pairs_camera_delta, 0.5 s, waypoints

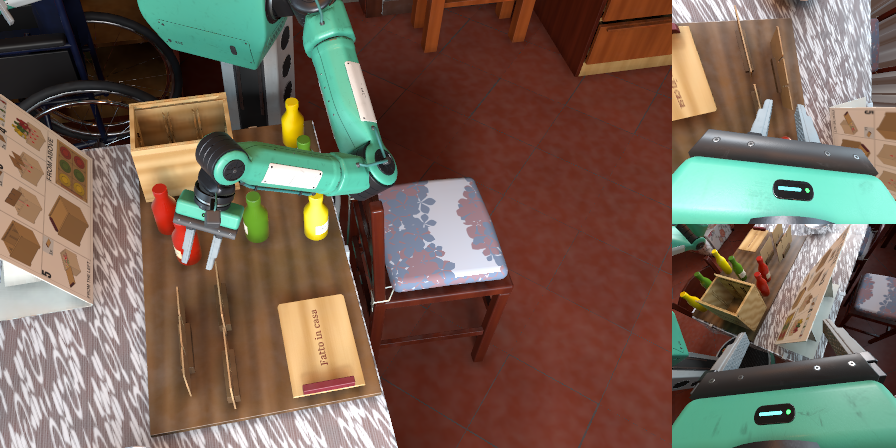R -719 -392 1423, 51 84 18, -74 53 -41, 110. L -249 63 1275, -29 83 48, -96 -28 -9, 34. Base. Camera 1281, 2 -61 -79

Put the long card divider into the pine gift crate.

R: position x=+0 y=+0 z=+0 rotation rx=+0.0 ry=+0.0 rz=+0.0 | L: position x=-19 y=+80 z=-6 rotation rx=+6.5 ry=-9.3 rz=-15.9 | base forward=+0 left=+0 turn_left=+0.0
